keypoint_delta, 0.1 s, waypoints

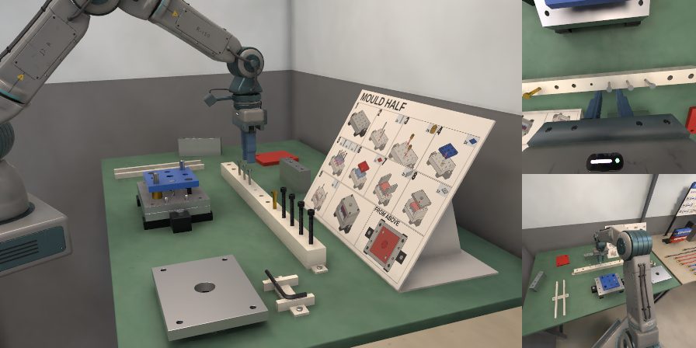R -37 305 1167, 1 100 0, -32 0 95, 26. Base. Camera 1263, -1 29 96, 100 3 0

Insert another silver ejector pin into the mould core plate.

R500515500500500500500500500 B500500500
